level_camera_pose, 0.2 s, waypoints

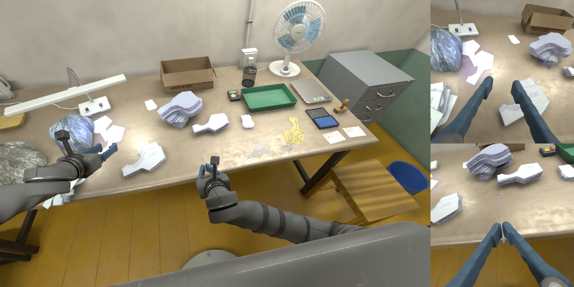R -37 606 348, -23 58 78, 96 0 28, 2. L -403 532 392, -3 57 82, 100 0 4, 40. Camera 670, 0 79 61, 100 0 0
R491651337477558578596500528002 L399633348497557582600500504040

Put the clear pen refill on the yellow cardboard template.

R505650344482558579598500522000 L399633348496557582600500505040
